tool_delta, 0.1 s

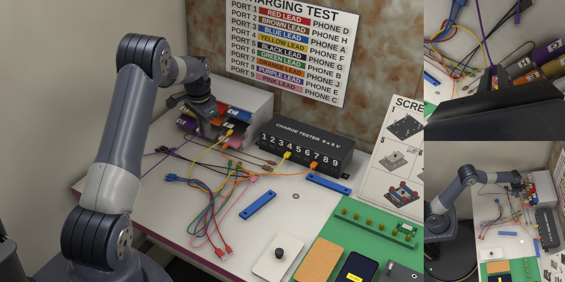R -36 884 1165, 10 99 6, -58 1 81, 15. Base. Camera 980, -1 62 78, 100 2 0

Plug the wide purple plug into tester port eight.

R471456499500498494485
